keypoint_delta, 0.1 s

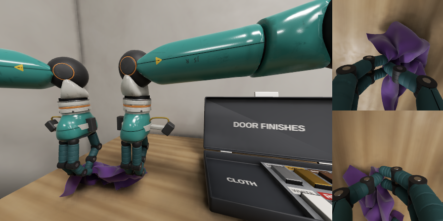R -70 181 246, -5 100 4, -15 3 -99, 0, tips 0 -16 143, 12 -5 144, -12 -4 144. L -205 187 266, 5 100 3, 14 -4 99, 0, tips 0 3 141, 12 -8 144, -12 -8 144. Base. Camera 266, 0 14 99, 100 0 0

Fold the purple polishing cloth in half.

R524526494499500495498499495t500524488i500482489m500483489 L523525495501501496500500496t500480488i500518491m500517492 B500500500
